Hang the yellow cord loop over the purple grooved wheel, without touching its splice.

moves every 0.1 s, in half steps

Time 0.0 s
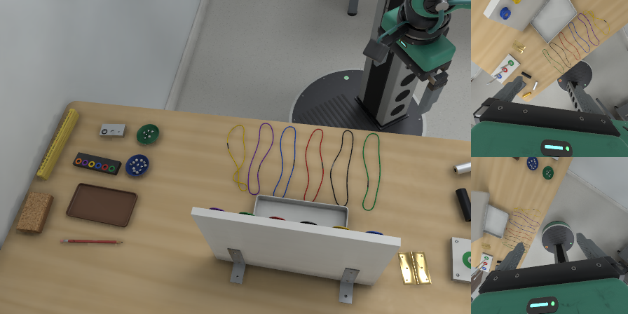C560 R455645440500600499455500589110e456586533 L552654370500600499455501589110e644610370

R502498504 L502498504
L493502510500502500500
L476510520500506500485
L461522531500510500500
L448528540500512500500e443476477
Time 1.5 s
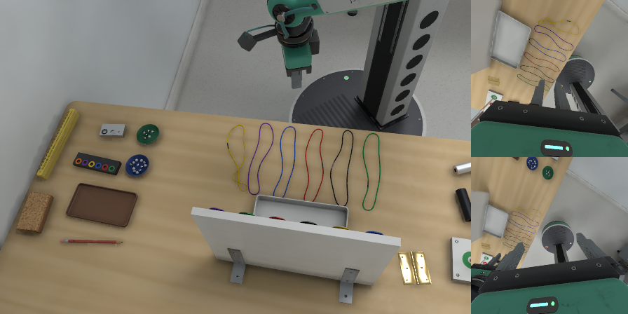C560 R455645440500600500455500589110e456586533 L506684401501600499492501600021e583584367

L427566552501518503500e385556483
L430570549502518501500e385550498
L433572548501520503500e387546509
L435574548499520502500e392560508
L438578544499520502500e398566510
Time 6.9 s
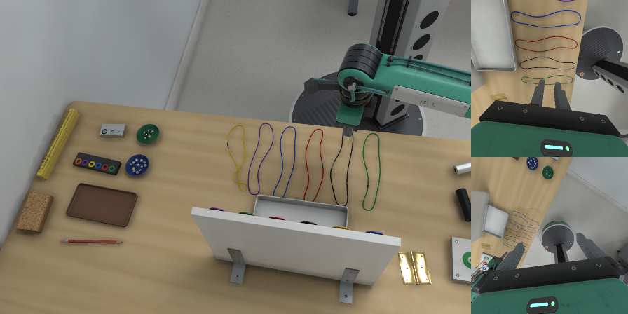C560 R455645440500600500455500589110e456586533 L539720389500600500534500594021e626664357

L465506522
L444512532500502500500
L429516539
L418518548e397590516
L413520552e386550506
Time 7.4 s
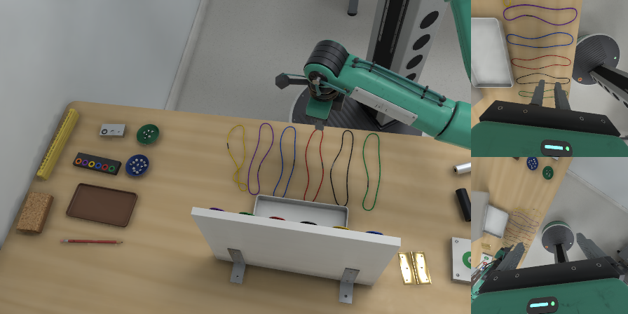C560 R455646440500600500455500589110e456586533 L524723397501600500535499594021e607687361

L409524551499500502500e386530506
L409526551e389522509
L411530551e396528520
L411532551e401536531
L413534552
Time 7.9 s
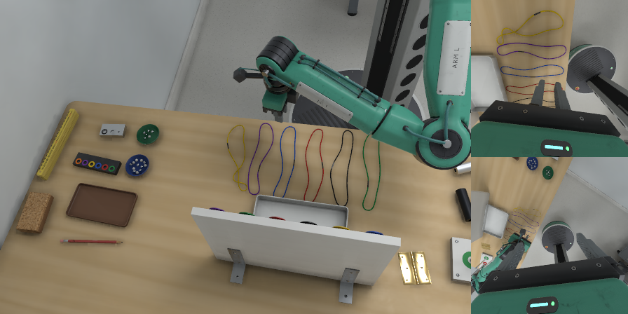C560 R455646440500600500455500589110e456586533 L497732411500600500535500594021e579695365

L414536550
L415542548
L418548545
L424556542
L432562538501502503500
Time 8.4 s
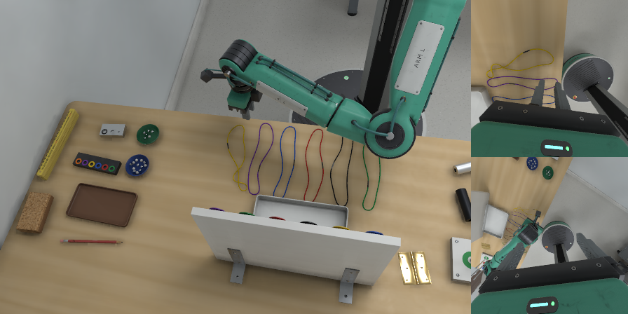C560 R455646440500600500455500589110e456586533 L476745422501600500535499594021e558704377

L450564531
L466560520
L482550512
L494538505
L501522503
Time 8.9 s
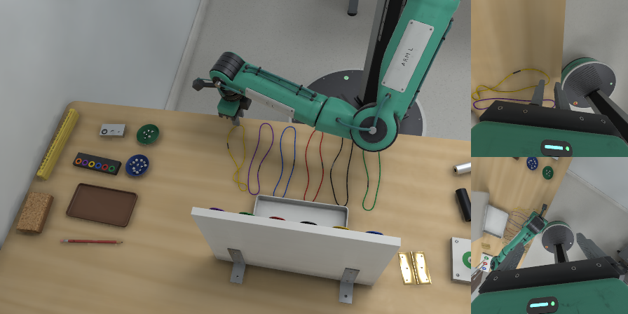C560 R455645440500600500455500589110e456586533 L469758425500600501535499594021e552708384

hold
hold
hold
L502500501
L503504499
L503506499
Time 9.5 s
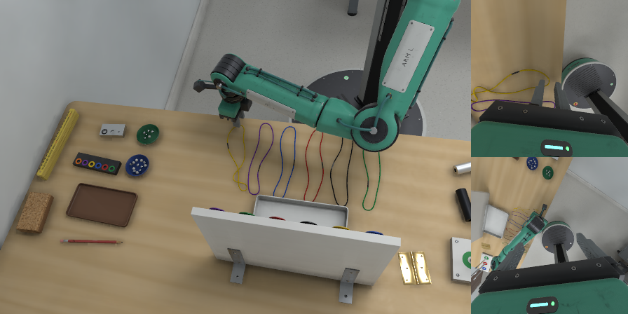C560 R455645440500600500455500589110e456586533 L469760425500600501535499594021e553709385

L501508498497498501500
L501508498
L503508499
L503508499
L503508499
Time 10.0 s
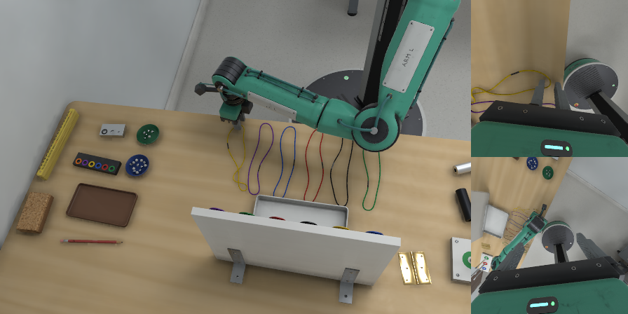C560 R455645440500600500455500589110e456586533 L469762425500600500535501594021e553709385

L503508499
L503508499
L502508501
L502506501
L501506503
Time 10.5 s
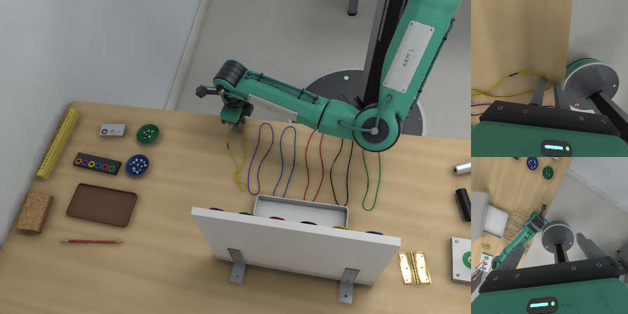C560 R455645440500600500455500589110e456586533 L469765424500600500535501594021e554710385

L502504501
L502504501
L502498501
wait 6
L501498503500500500479
hold
hold
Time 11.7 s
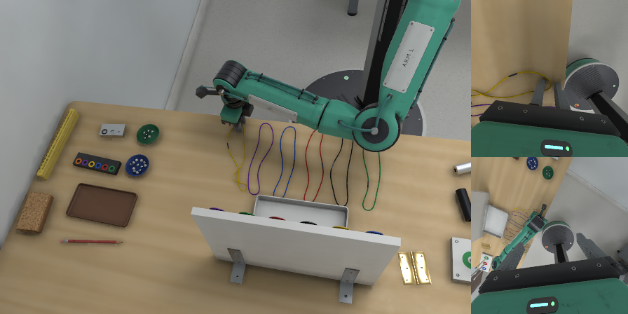C560 R455645440500600500455500589110e456586533 L469765424500600500535500594021e554710385

hold
hold
hold
hold
hold
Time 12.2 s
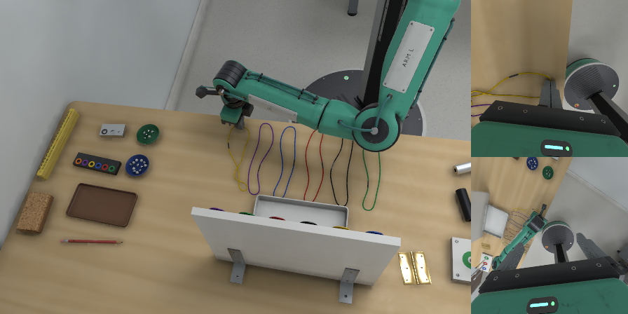C560 R455645440500600500455500589110e456586533 L469765424500600500535500594000e554710385

L501482496
L501466491
L499448480
L501436471
L498420457
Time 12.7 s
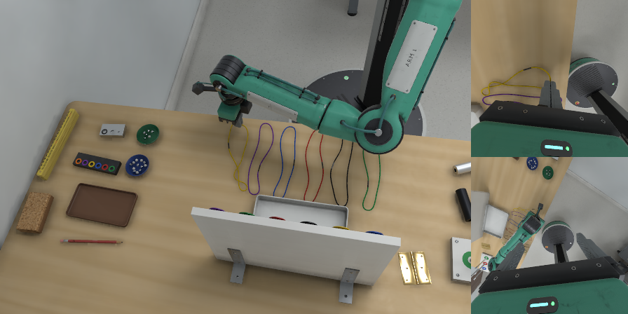C560 R455645440500600500455500589110e456586533 L469753419499600500535500594000e554707382

L498410450
L497406444
L498408440
L496408439e492450465
L496408439498498499500e492430455
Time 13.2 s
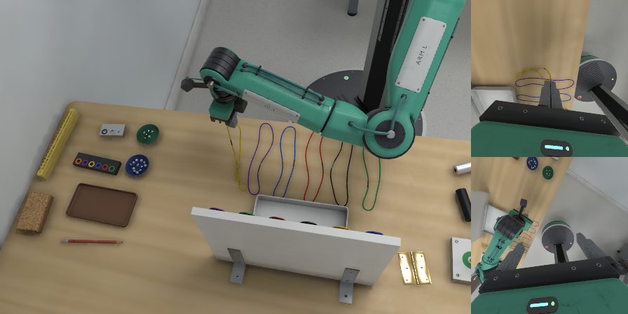C560 R455646440500600500455500589110e456586533 L468730404499600500535500594000e554696373

L497408437489496502500e491412450
L497408434479496505500e494408452
L497408434474496506500e495406458
L496408432471494507500e498412464
L496408429470492508500e499412470
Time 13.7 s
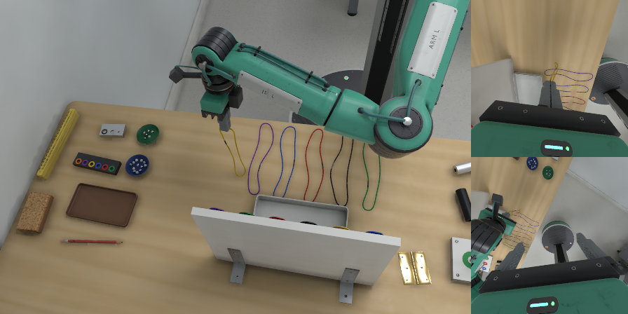C560 R455646440500600500455500589110e456586533 L468706386495598480530521593000e553672361

L497410427469492510500e504426476
L499412421469494510500e508440481
L505422416468494507500
L512444406468494507500
L515466398469494510500
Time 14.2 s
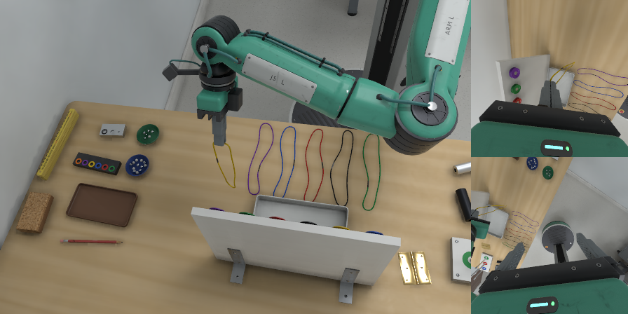C560 R455645440500600500455500589110e456586533 L469688363490588453522548585000e558658355

L511484396470494508500
L504492403473494508500
L497496420475494507500
L493498437481496506500
L492498455485498504500
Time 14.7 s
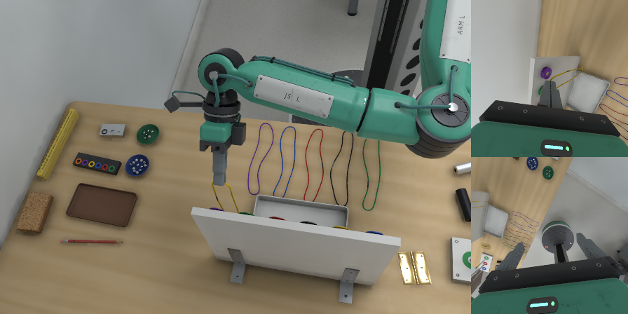C560 R455645440500600500455500589110e456586533 L469687341488576436514565574000e565656353

L494496469491498503500
L497496486494500501500
hold
hold
hold
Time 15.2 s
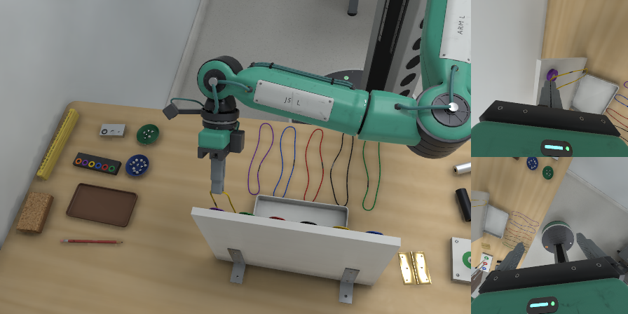C560 R455645440500600500455500589110e456586533 L468686338488573433514568572000e565656353

hold
hold
L499498504
hold
hold
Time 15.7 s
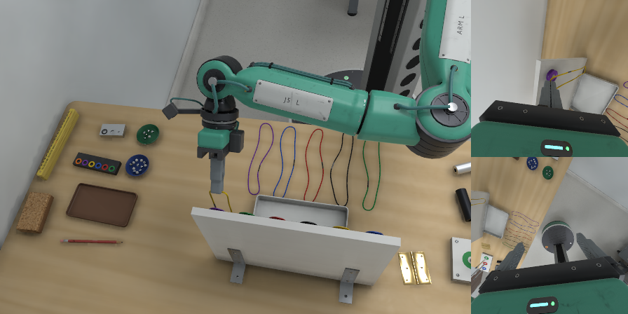C560 R455645440500600500455500589110e456586533 L468686338488573433514568572000e565656353

hold
hold
hold
hold
hold
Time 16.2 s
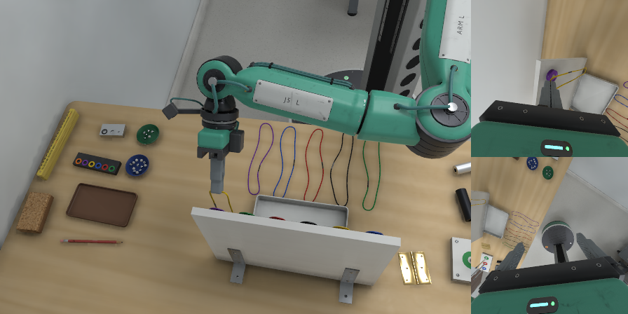C560 R455645440500600500455500589110e456586533 L468686338488573433514568572000e565656353

hold
hold
hold
hold
hold
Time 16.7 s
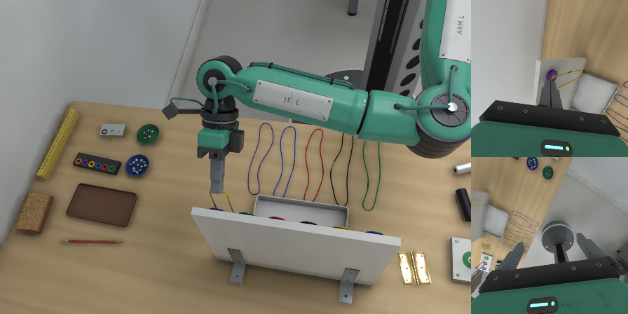C560 R455645440500600500455500589110e456586533 L468686338488573433514568572000e565656353

hold
hold
hold
hold
hold
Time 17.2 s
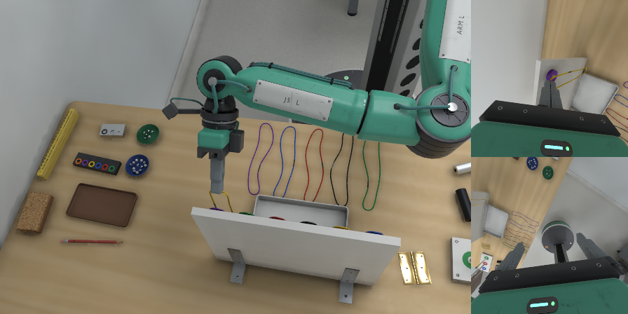C560 R455645440500600500455500589110e456586533 L468686338488573433514568572000e565656353

hold
hold
hold
hold
hold
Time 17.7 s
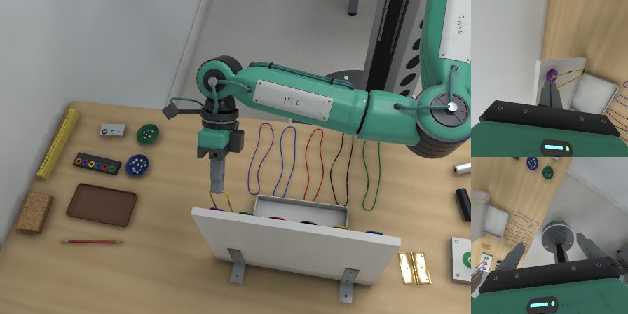C560 R455645440500600500455500589110e456586533 L468686338488573433514568572000e565656353

hold
hold
hold
hold
hold
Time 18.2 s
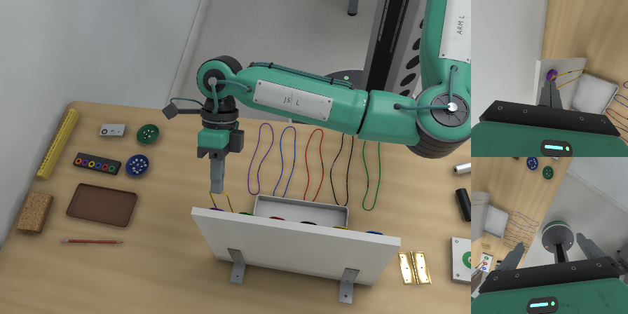C560 R455645440500600500455500589110e456586533 L468686338488573433514568572000e565656353

L502502497499500502500e500498500
L504506488e504494498
L504508481e506502499
L503508478e503502499
L502506480e503502499
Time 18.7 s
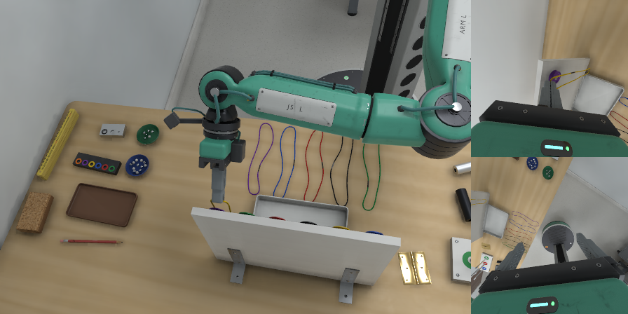C560 R455645440500600500455500589110e456586533 L469689333487573433514568572000e567656352

L500504483
L497502491
L493500500
L489500505
L485500507
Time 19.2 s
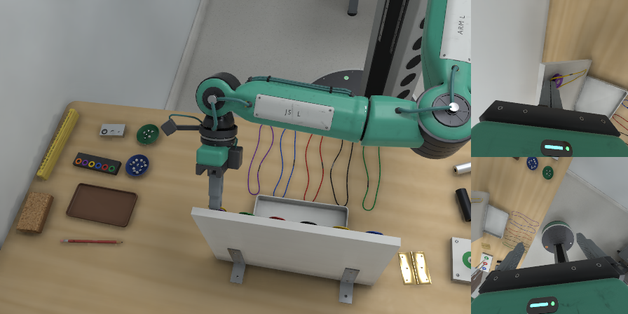C560 R455645440500600500455500589110e456586533 L467690331487573433513568572000e566656352

L483500507
L481502506
L483504507
L485504507
L490506508
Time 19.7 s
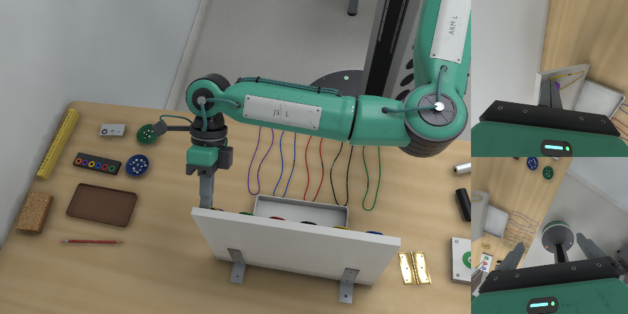C560 R455646440500600500455500589110e456586533 L462691332487573433513568572000e561657354

L493506507
hold
hold
hold
hold
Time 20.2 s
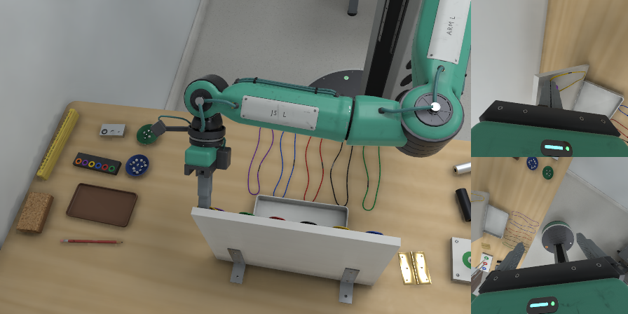C560 R455645440500600500455500589110e456586533 L461692332487573433514568572000e560658354

hold
L502496501
hold
hold
hold
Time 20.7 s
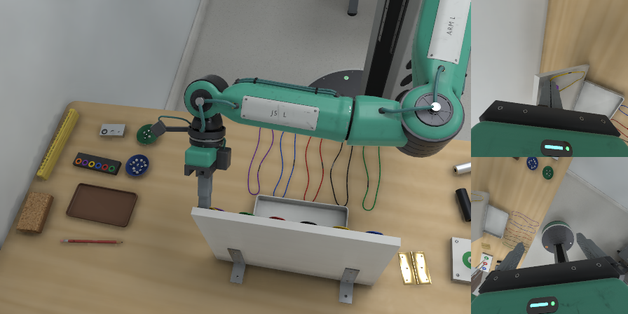C560 R455645440500600500455500589110e456586533 L461692332487573433513568572000e560658354

hold
hold
hold
hold
hold
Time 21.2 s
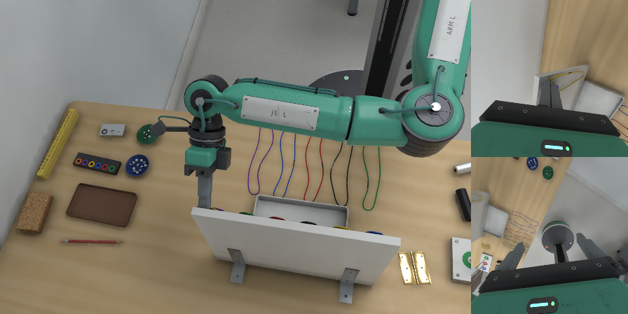C560 R455645440500600500455500589110e456586533 L461692332487573433513568572000e560658354

hold
hold
hold
hold
hold
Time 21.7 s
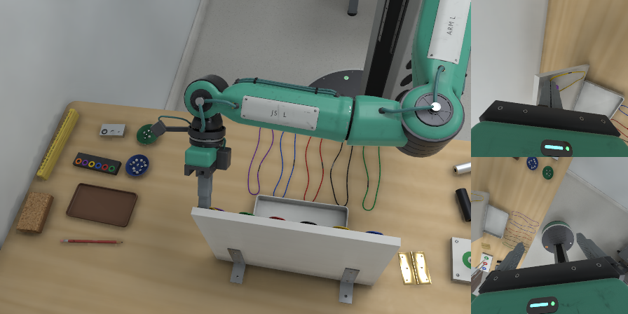C560 R455645440500600500455500589110e456586533 L461692332487573433513568572000e560658354

hold
hold
hold
hold
hold
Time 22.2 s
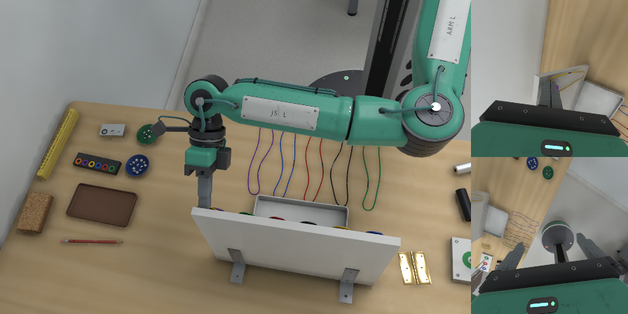C560 R455645440500600500455500589110e456586533 L461692332487573433513568572000e560658354

hold
hold
hold
hold
hold
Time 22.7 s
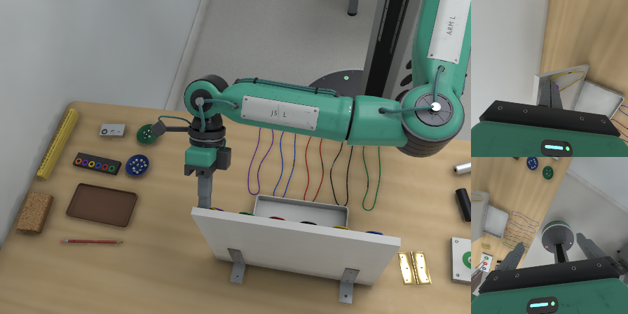C560 R455645440500600500455500589110e456586533 L461692332487573433513568572000e560658354

hold
hold
hold
hold
hold
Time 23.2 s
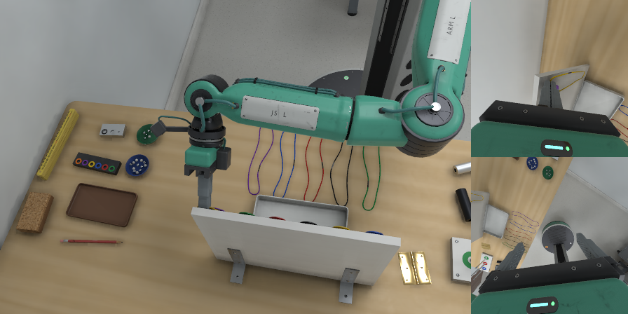C560 R455645440500600500455500589110e456586533 L461692332487573433513568572000e560658354

L501496503500500500510
L501496503500500500507
hold
hold
L502498504
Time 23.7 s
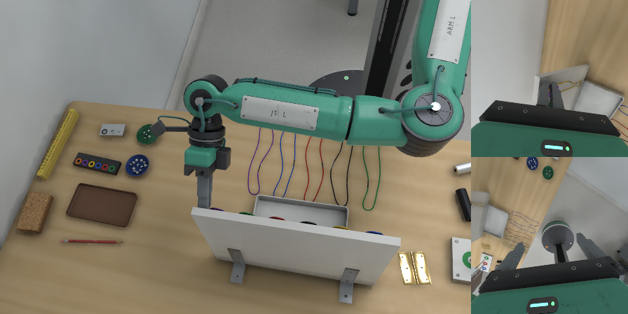C560 R455645440500600500455500589110e456586533 L461692332487573433513568572005e560657354

hold
hold
hold
hold
hold
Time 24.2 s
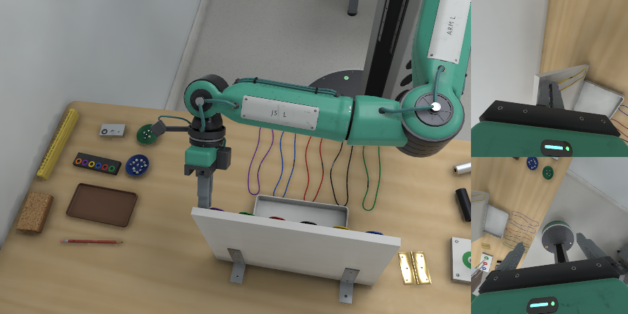C560 R455645440500600500455500589110e456586533 L461692332487573433514568572005e560658354

hold
hold
hold
hold
hold
